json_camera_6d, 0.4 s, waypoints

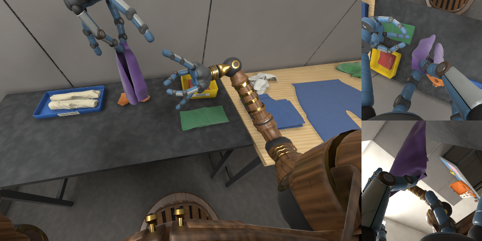R -48 -139 583, -94 32 -7, 30 77 -56, 30, tips 0 -25 179, 146 0 157, 0 24 179, -146 0 158. L -190 -238 440, 32 64 70, -33 77 -55, 0, tips 0 8 180, 116 0 177, -1 -10 180, -115 0 177. Base. Head -10 54. Camera 648, 0 -58 -81
{"right": {"position": [-0.048, -0.139, 0.583], "rotation": [0.127, 0.547, 0.828, 0.302, 0.773, -0.557], "gripper": 0.030, "thumb": [0.000, -0.025, 0.179], "index": [0.146, 0.000, 0.157], "middle": [0.000, 0.024, 0.179], "ring": [-0.146, 0.000, 0.158]}, "left": {"position": [-0.190, -0.238, 0.440], "rotation": [0.887, 0.055, -0.459, -0.332, 0.767, -0.549], "gripper": 0.000, "thumb": [0.000, 0.008, 0.180], "index": [0.116, 0.000, 0.177], "middle": [-0.001, -0.010, 0.180], "ring": [-0.115, 0.000, 0.177]}, "base": [0.000, 0.000, 0.000], "head": [-0.172, 0.942]}

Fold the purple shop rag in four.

{"right": {"position": [-0.060, -0.138, 0.575], "rotation": [0.109, 0.549, 0.829, 0.350, 0.759, -0.549], "gripper": 0.030, "thumb": [0.000, -0.025, 0.179], "index": [0.146, 0.000, 0.157], "middle": [0.000, 0.025, 0.179], "ring": [-0.146, 0.000, 0.158]}, "left": {"position": [-0.192, -0.246, 0.446], "rotation": [0.808, 0.187, -0.558, -0.509, 0.698, -0.503], "gripper": 0.000, "thumb": [0.000, -0.007, 0.172], "index": [0.116, 0.000, 0.177], "middle": [0.000, 0.012, 0.167], "ring": [-0.116, 0.000, 0.177]}, "base": [0.000, 0.000, 0.000], "head": [-0.172, 0.942]}
